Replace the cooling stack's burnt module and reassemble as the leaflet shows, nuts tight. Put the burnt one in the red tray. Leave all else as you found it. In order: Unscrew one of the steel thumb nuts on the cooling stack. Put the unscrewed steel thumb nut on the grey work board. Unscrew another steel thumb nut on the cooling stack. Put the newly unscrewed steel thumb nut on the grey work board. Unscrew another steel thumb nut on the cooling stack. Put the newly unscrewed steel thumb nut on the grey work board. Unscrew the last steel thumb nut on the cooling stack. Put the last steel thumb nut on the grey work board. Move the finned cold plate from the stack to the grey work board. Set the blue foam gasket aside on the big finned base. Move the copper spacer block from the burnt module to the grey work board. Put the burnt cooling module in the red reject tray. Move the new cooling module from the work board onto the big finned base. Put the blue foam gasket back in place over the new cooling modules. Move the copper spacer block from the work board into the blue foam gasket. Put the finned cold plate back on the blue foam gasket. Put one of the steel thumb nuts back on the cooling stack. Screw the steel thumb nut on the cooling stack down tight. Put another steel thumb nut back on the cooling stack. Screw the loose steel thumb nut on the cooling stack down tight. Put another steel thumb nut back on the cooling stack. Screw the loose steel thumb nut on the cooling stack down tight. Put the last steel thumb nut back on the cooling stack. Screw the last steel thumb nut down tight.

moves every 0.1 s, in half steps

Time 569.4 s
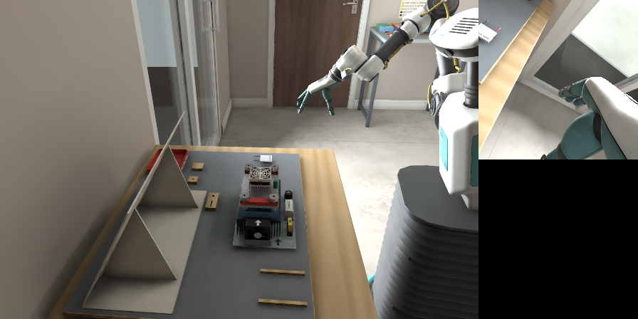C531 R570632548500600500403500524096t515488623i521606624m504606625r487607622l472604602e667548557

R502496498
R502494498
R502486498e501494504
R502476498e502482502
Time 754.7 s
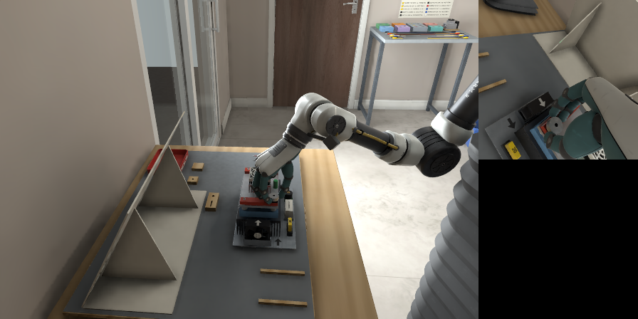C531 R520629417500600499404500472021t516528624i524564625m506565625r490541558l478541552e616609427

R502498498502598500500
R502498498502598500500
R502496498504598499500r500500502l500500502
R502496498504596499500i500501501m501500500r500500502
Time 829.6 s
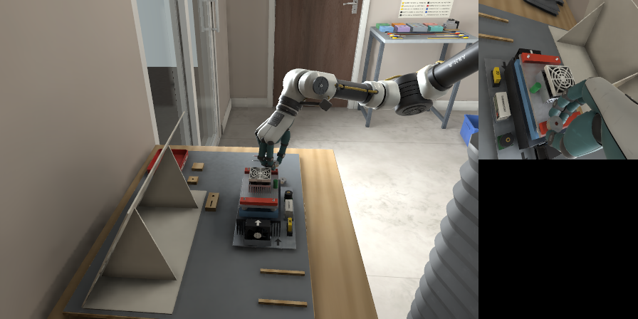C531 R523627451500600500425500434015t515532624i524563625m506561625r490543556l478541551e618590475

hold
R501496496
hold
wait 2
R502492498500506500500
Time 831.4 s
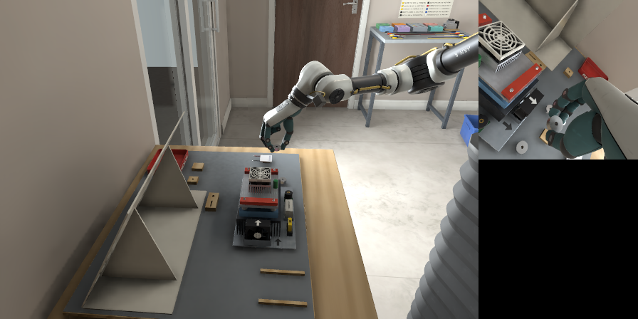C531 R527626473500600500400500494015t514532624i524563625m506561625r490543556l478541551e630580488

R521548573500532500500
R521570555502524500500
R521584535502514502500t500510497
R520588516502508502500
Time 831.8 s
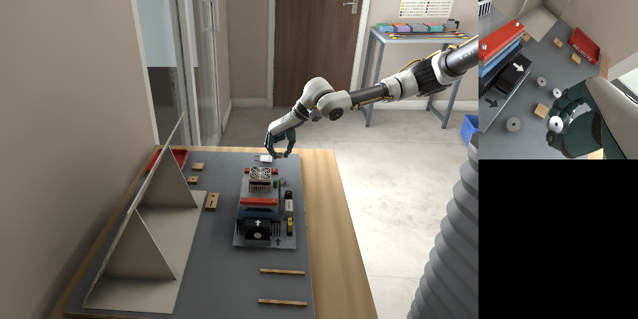C531 R531642484500600500400500509015t514531624i524562625m507561625r490543556l478541551e635582488

R517582505t500509497
R512562498500500500500t501510497
R508540498t501509498
R504518499
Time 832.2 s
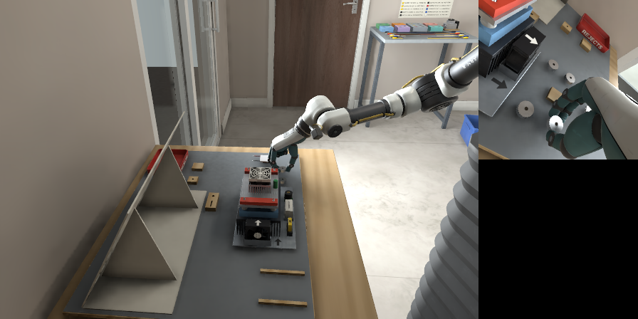C531 R533653485500600500400500509015t514532624i524562625m507562625r490543556l478541551e637590481

hold
hold
hold
R500498498
R500504498
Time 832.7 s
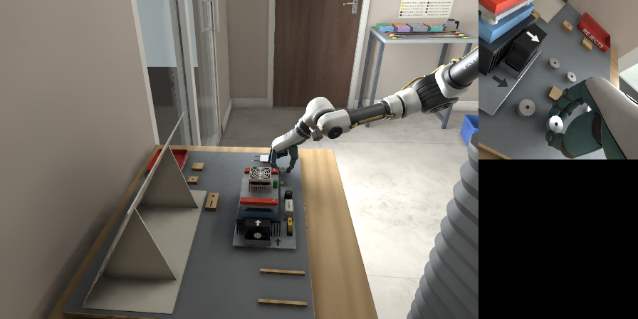C531 R534655485500600500400500510016t514531624i524562625m507562625r490543556l478541551e637591480

R500506498
R499506496
R499504496
R502496498t502510497
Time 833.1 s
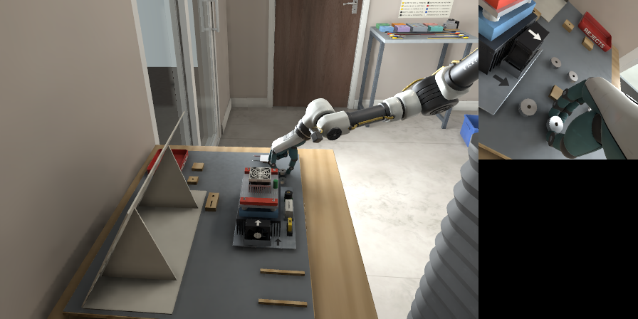C531 R534656485500600500400500509016t514531624i524562625m507562625r490543556l478541551e637592479

Rt502511497
hold
R500498498
Ri499495499
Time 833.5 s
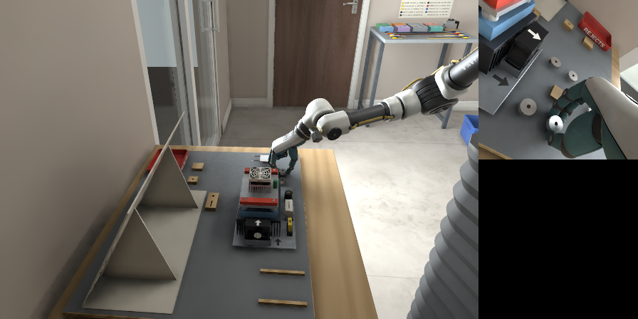C531 R534656485500600500400500509015t515532624i524563625m507562625r490543556l478541551e637591479

hold
Rt501507498i499497499m500496498
Rt500502500i500499500m500499500
Rt500499500i500501500m500501500
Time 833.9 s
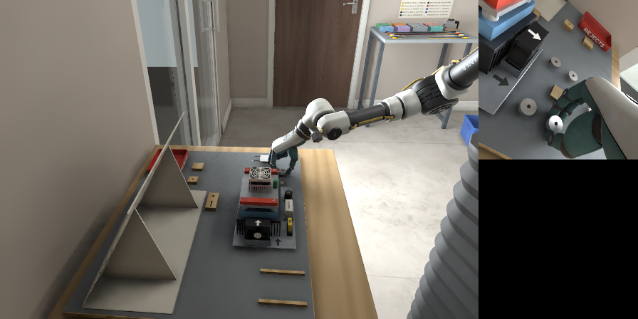C531 R534656485500600500400500509017t515531624i524563626m507562626r490543556l478541551e637591479

Rt500497500i500503500m500503500
Rt500495500i500505500m500506500r500500501
Rt500481499i500518499m500519499r500497503l501498503
Rt500472500i500528500m500528500r500498506l500498505
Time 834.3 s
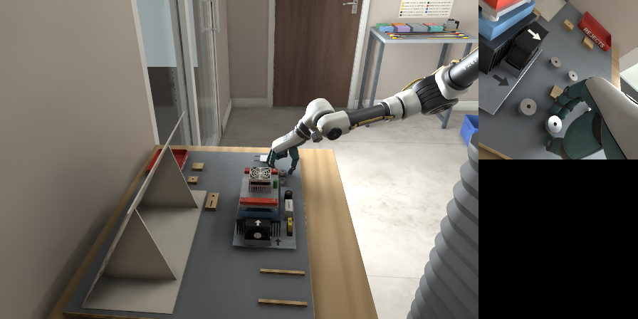C531 R534656485500600500400500510040t515520624i524575625m507574625r490541558l479540553e637591479

Rt500475500m500524500r500499504l500499504
Rt500486500i500513500r500500506l500500502
Ri500512499m499505500l500500502
Ri500513499m499503500r500500504
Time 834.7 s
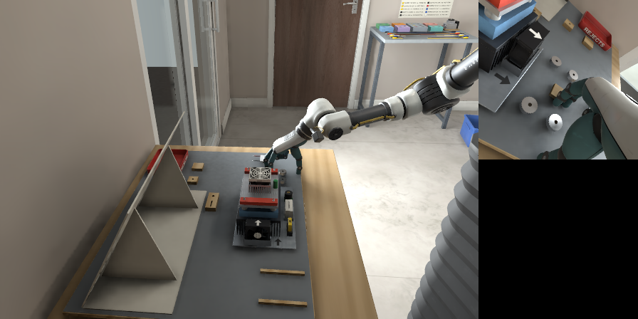C531 R534656485500600500400500509073t515500624i524585626m507592625r490540564l478539556e637591479

Ri500514498r500500502
Ri500516498m500502500l501500502
Ri500517497m500502500r500500501
R494492499i500519497
R494470499i500520497l500500501
R487442498500498502500i500520496
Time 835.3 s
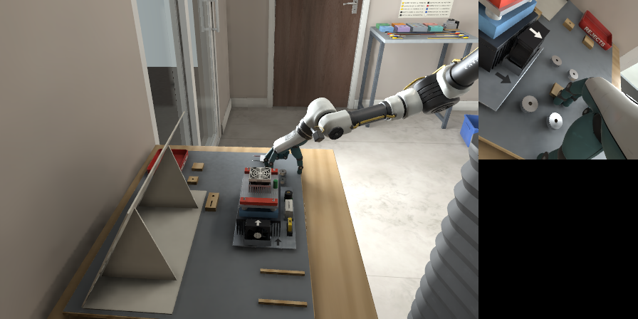C531 R535654485501600500400501509077t515500624i523589626m506595625r490540566l479539559e637590481

R476414495500486502500i500519496m500499500
R471404489500476500500i500496501m500498500
R466398484500466500500i500489503
R467406478500462498500i500488503
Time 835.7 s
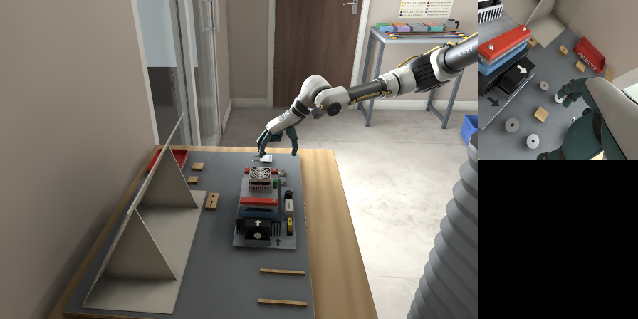C531 R529636483500600500400500494081t515500624i524600624m506594625r490540566l478539559e633577491

R469420469500460500500
R478438460500460500500i500497500
R485454454500460500500
R490466451500462500500
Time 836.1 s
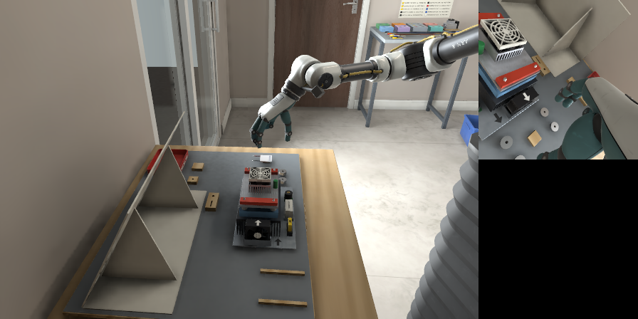C531 R524623476500600500406500466078t515500624i523593625m506593625r490540566l478539559e626572492

R493476446500462500500
R495480444500460500500
R495484444498460500500
R495486444498460498500
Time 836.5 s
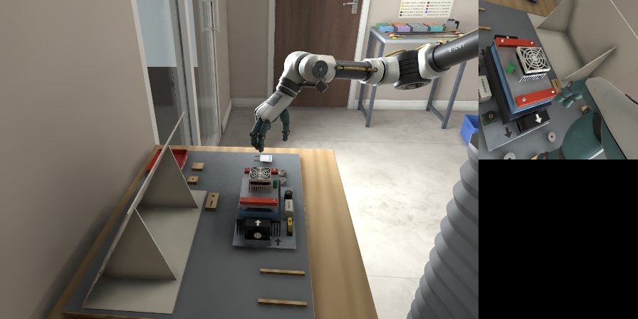C531 R522619465500600500420500440078t515500624i523593625m506593625r490540566l478539559e620577487

R493488444500462500500
R489488445500462500500
R487488447500460500500
R485490448500460500500
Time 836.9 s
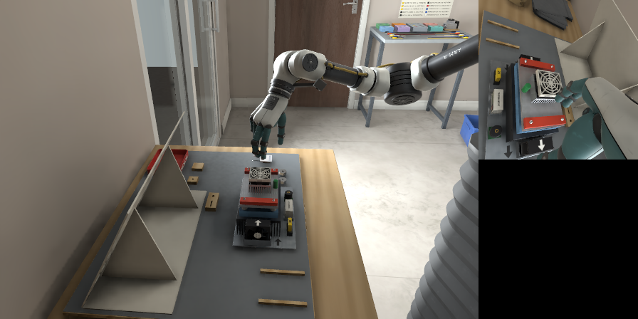C531 R520617454500600500440500420078t515500624i523593625m506593625r490540566l478539559e611584477

R483492448500460500500
R483492448500460500500
R482490451500460500500
R482492453500462500500
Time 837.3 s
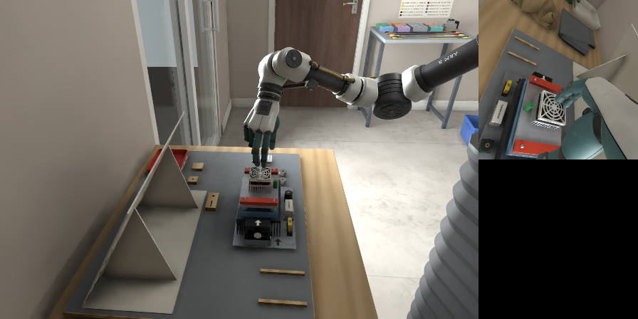C531 R516616444500600500465500406078t515500624i523593625m506593625r490540566l478539559e599587464

R481496455502464500500
R484500460502468500500
R490508469500476500500
R496514482500486500500
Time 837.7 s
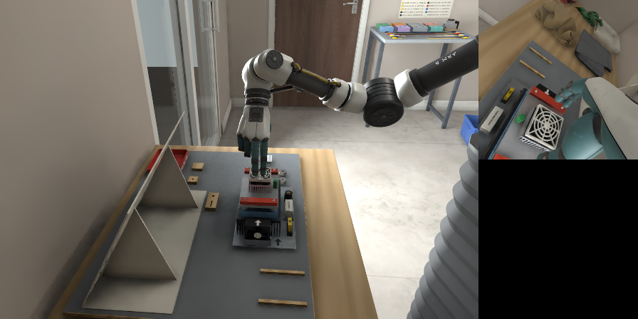C531 R513616436500600500486500401078t515500624i523593625m506593625r490540566l478539559e589585452

R500510492
hold
hold
R504498497
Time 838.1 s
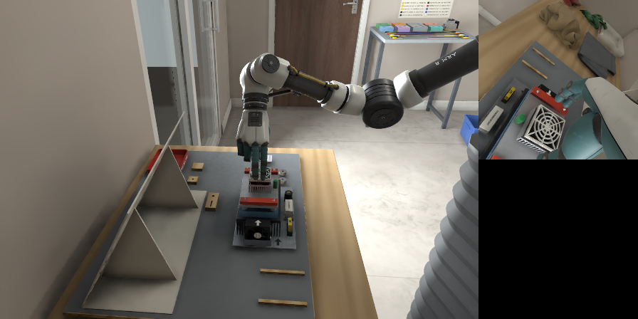C531 R512618435500600500490500400078t515500624i523593625m506593625r490540566l478539559e588585450

R504514497
R502532498
R502544498
R504544497
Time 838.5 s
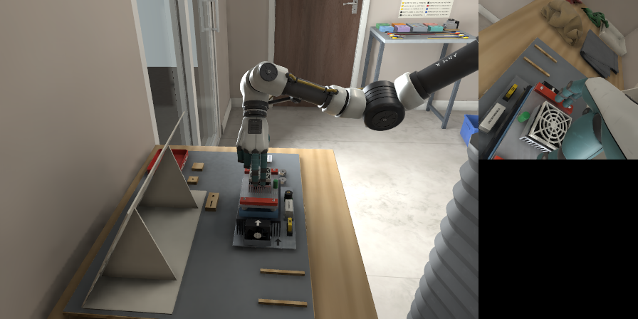C531 R512625435500600500490500400078t515500624i523593625m506593625r490540566l478539559e589586449

R504534499
R504524499
R502510498
hold
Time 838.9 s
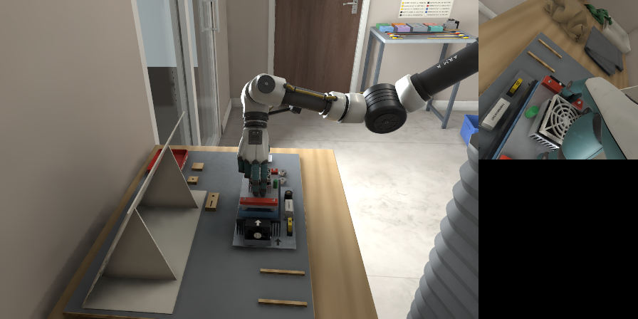C531 R512631435500600500490500400078t515500624i523593625m506593625r490540566l478539559e589588448

hold
hold
Rt500511500i500488500m500488500
hold
Rt500511500i500488500m500488500
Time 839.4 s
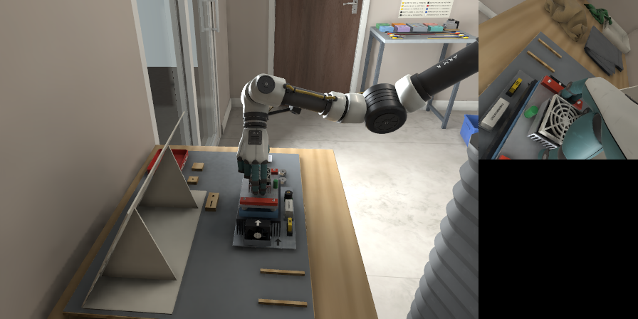C531 R512631435500600500490500400061t515508625i524584625m506585625r490540566l478539559e589587448

Rt500510500
Rt500503500i500495500m500495500
Rt501504500i500497500
Rt501518498i499490499m500491498r500500497l501500498
Rt502532493i499485497m500485495
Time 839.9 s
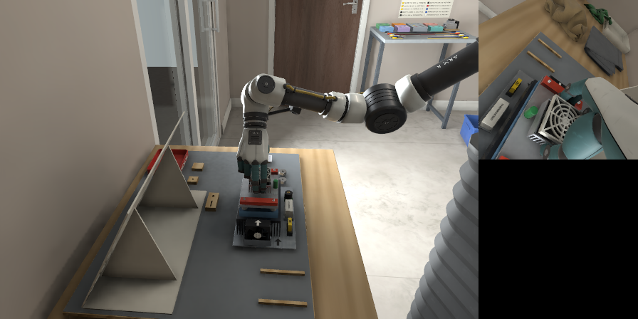C531 R512631434500600500490500400051t515513625i524579625m506579625r490540565l479539558e589587448

Rt503535491i499483497m500483495r500500497l501500497
Rt503537490i499480496m499481494r500500497
Rm499481495r500500497l500500498
Ri498480496r500500497l500500498
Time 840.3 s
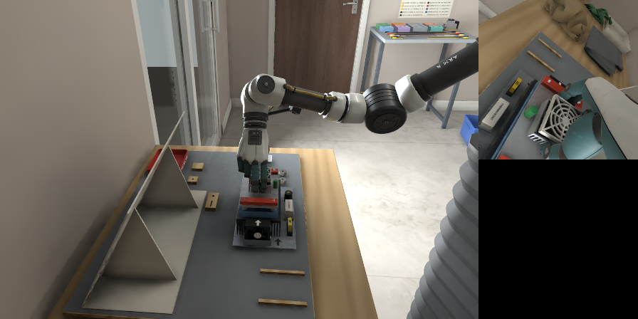C531 R512631435500600500490500400050t515514625i524579625m506579625r490540561l479539555e589588448

Rr500500497l500500498
hold
Rr500501497l500501498
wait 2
Rr500501499l500501498
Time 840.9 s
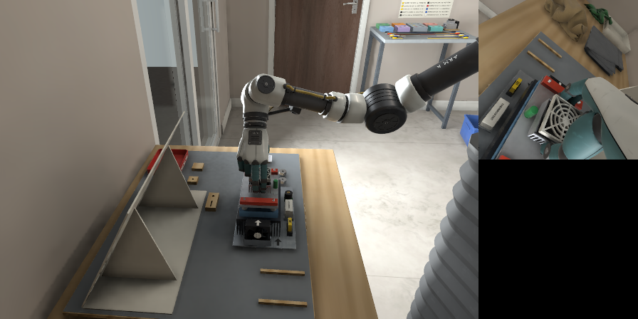C531 R512631435500600500490500400050t515514625i524579625m506579625r490541557l478541552e589588448

hold
R504494499
Rr499501499l500501500
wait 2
R504490499
R504484499
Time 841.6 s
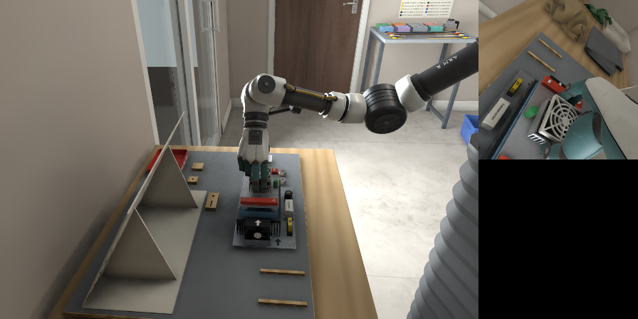C531 R513631435500600500490500400050t515514625i524579625m506579625r490542556l478542551e590588448

R502476498t503535491r500501499
R502470498
R504468497t503534491i498481497m500482495
R504464499
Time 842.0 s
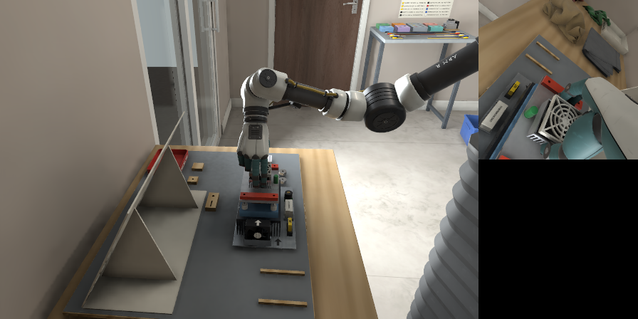C531 R513626435500600500490500400050t515514625i524578625m506579625r490543556l478542551e589587449

R502466500t503532492i499482497m500483495
R502470498i499483497
R504482497t502531493m499484496
Ri498484497
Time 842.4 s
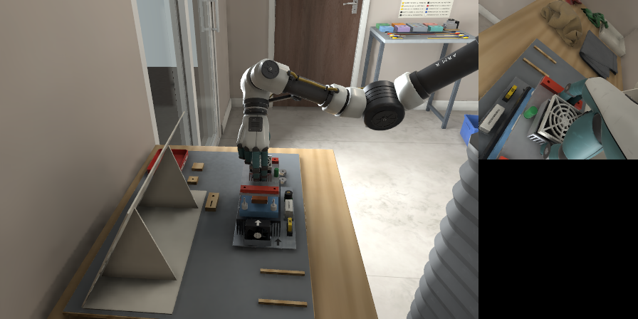C531 R512622435500600500490500400050t515513625i524578626m507579625r490543556l478542551e589586450

Rt502530493m499485496
hold
R503494495
R504494479t503532492i499483497m500484495
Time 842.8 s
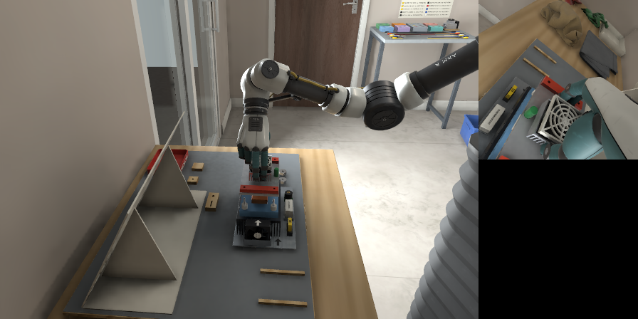C531 R513622435500600500490500400050t515513625i523578626m506579625r490543556l478542551e589586450

R508494458t503534491i499482496m500483495
R509492435
R510492418
R511492404
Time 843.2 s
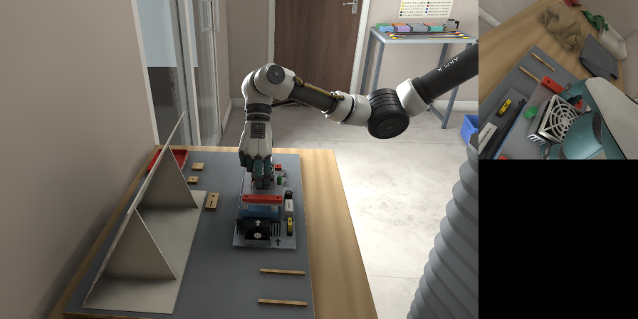C531 R514621423500600500490500400050t515513624i524578625m507578625r490543556l478542551e590590443

R513494393
R514494389
R515496391
R515502393
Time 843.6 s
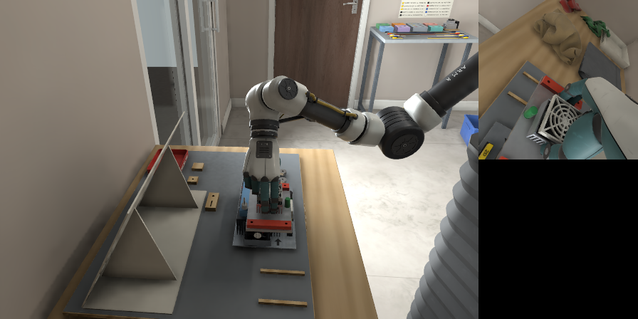C531 R516622400500600500490500400050t515513624i524578625m507578625r490543556l478542551e591594425

R518514394
R519534400
R521552412
R520568429
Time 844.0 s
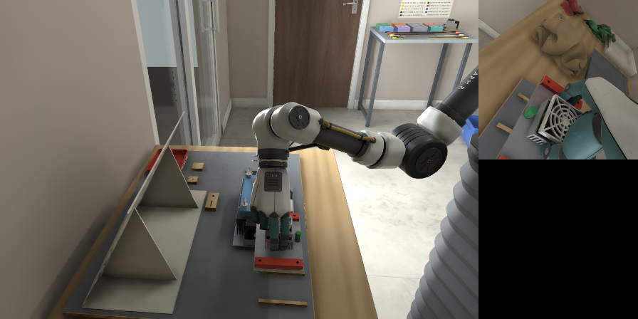C531 R519627382501600500490500400050t515513624i524578625m507578625r490543556l478542551e595596409

R519576443
R513572463
R506560480
R504546491
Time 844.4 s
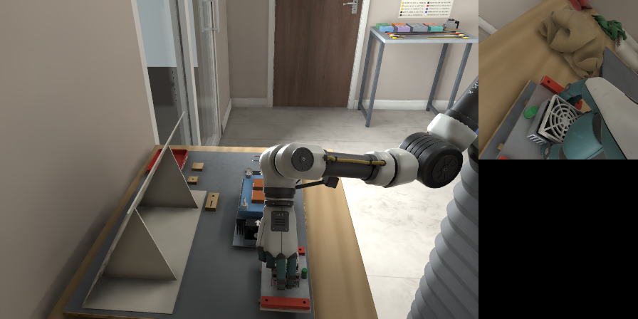C531 R522645372501600500490500400050t515513624i524578625m507578625r490543556l478542551e599598404

R504530497
R504512497
hold
hold
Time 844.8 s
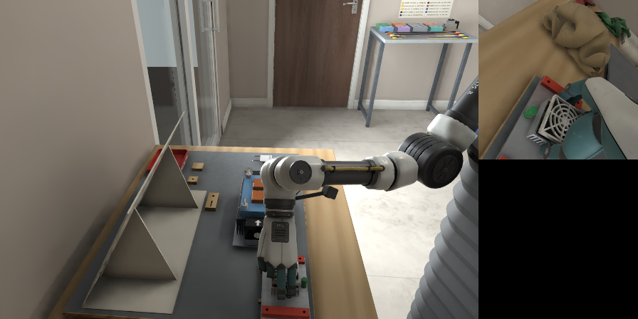C531 R522650371500600500490500400050t515513624i524578625m507578625r490543556l478542551e599598404

R502494500
Rt504533492i498483497
hold
hold
R500494500
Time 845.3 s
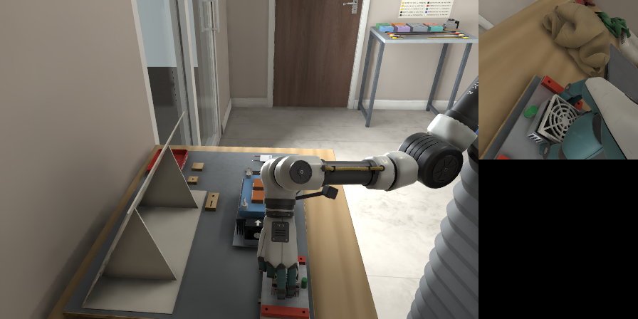C531 R522650372500600500490500400050t516513625i524578625m507578625r490543556l478542551e599598404

hold
Rt502534491
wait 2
R502496498
R502500498
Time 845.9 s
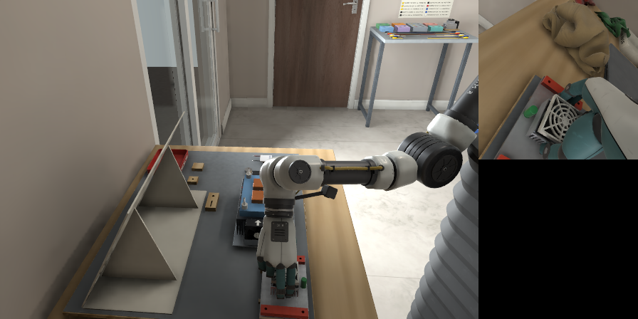C531 R522650372500600500490500400050t516513624i524578625m507578625r490543556l478542551e599598404

R502504498
R502504498500500502500
hold
R502494500500500500500t501533492
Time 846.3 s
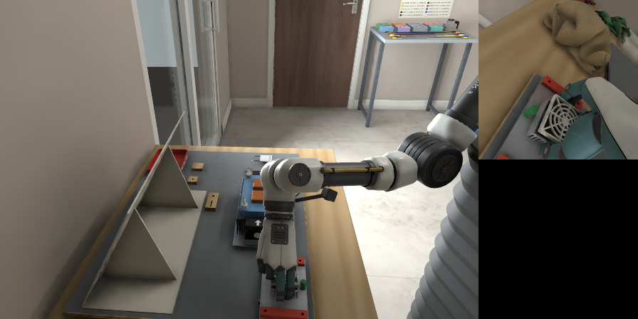C531 R522651371500600500490500400050t516513624i524578625m507578625r490543556l478542551e599598404

hold
hold
R504494497
hold
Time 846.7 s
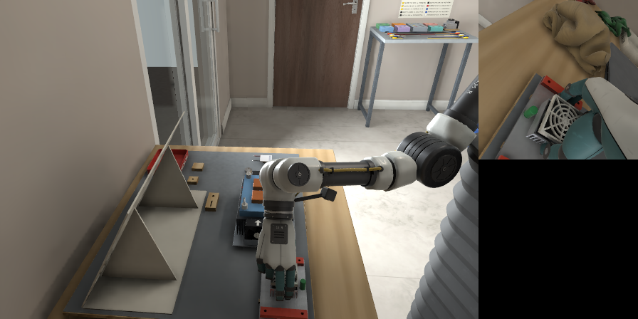C531 R521651372500600500490500400050t515513624i524578625m507578625r490543556l478542551e599598404

hold
R502496500t502530493i499484497m499485496
Rt500514498i499493499m500493498
R502496500t500499500i500501500m500501500
Rt500497500i500503500m500503500
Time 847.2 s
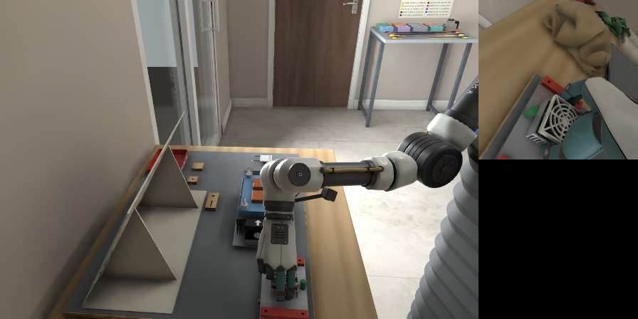C531 R522651371500600500490500400053t515512624i524580625m507580625r490543556l478542551e599598404

Rt500496500i500504500m500504500
Rt500488500i500512500m500512500r500499502l500499501
Rt500491500i500510500m500510500r500498506l501498505
Rt500495500i500506500m500506500r500499504l500499503
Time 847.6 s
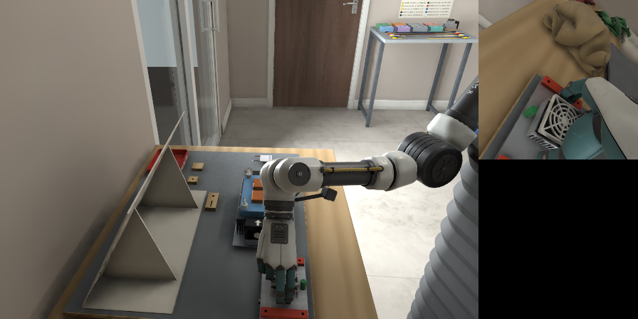C531 R522651372500600500490500400074t515502625i524590625m507590625r490541559l478540554e599598404

Rt500501500r500497504l501498505
Ri500499500r500498504l501499504
Rl501499504
R504494497
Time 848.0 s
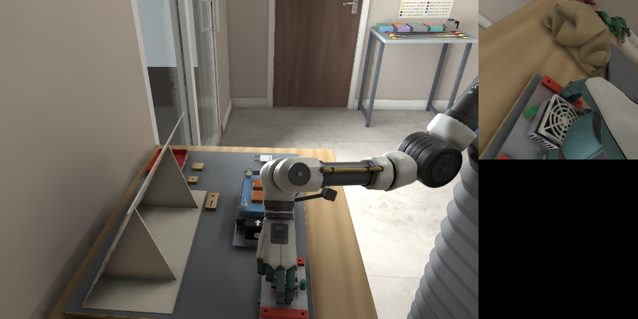C531 R522651372500600500490500400072t515503625i524590625m507590625r490539564l479539558e599598404

R504488497r500500502
R504476499r500501502l500500501
R502466500
R502472498
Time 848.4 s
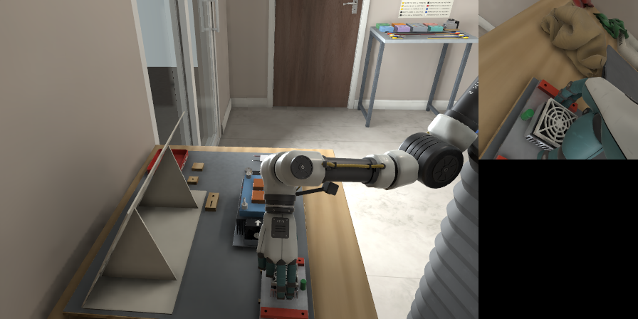C531 R522647372500600500490500401072t515503625i524590625m507590625r490540566l479539559e599598404

R502484498
hold
hold
R502466500500504500500t500497500i500503500m500503500
